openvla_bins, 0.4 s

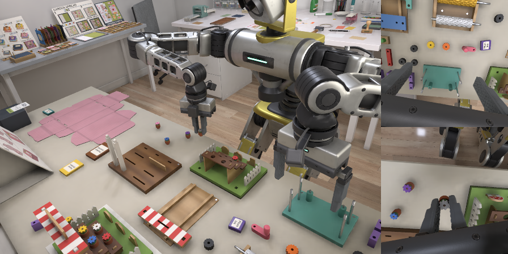R 35 10 996, 11 84 53, 89 15 -43, 17. L 224 117 552, 12 84 54, -63 -36 69, 110. Base. Camera 617, -12 -84 -54

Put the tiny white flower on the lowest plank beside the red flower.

158 142 72 132 159 149 1 128 128 128 128 128 128 255 128 128 128
